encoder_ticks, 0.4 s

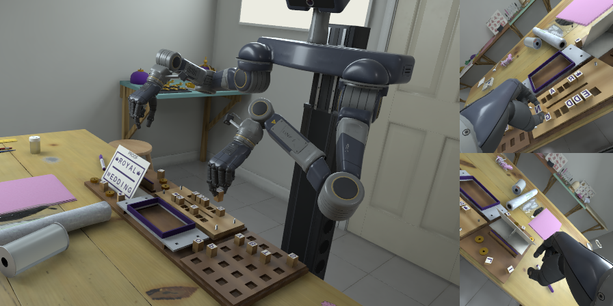R joints 94 79 -74 114 81 -72 8, 415 -361 184, 0 0 -100, 98 18 0, 13, tips 15 27 124, 15 67 126, 7 43 74, -10 40 66, -22 39 60. L joints 24 53 -79 119 21 -106 70, 415 41 103, 0 0 -100, -100 0 0, 6, tips 15 -32 124, 16 -60 125, 7 -44 64, -10 -41 57, -22 -41 53. Torso joints 488. Base. Camera 1062 742 530, -66 -69 -32, -74 66 10
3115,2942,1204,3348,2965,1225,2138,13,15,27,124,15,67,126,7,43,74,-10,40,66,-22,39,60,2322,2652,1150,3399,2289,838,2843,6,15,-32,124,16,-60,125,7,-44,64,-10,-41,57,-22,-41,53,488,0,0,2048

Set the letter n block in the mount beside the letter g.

3115,2942,1204,3348,2965,1225,2138,12,15,28,124,15,67,126,7,43,74,-10,40,66,-21,39,60,2306,2612,1097,3372,2233,869,2873,0,15,-39,122,16,-54,123,7,-44,65,-10,-41,58,-21,-41,53,488,0,0,2048
